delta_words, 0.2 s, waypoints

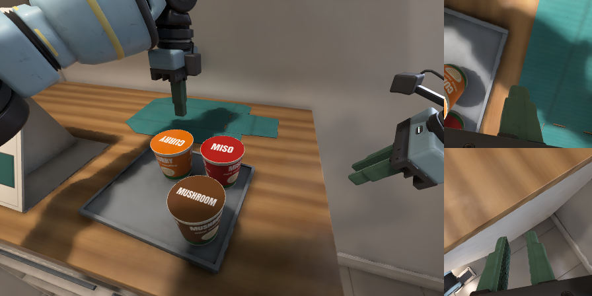R 244 246 245, -34 87 35, 60 -8 80, 20. L -90 197 386, -3 100 -9, 27 10 96, 0. Base. Head 3 38. Camera 1159, 0 62 79, 100 0 0

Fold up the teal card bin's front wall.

R left 33 up 16 away 39 tipaway 1 ccw 4 tipright 1 close 4 L up 1 tipaway 0 B500500500 E499500
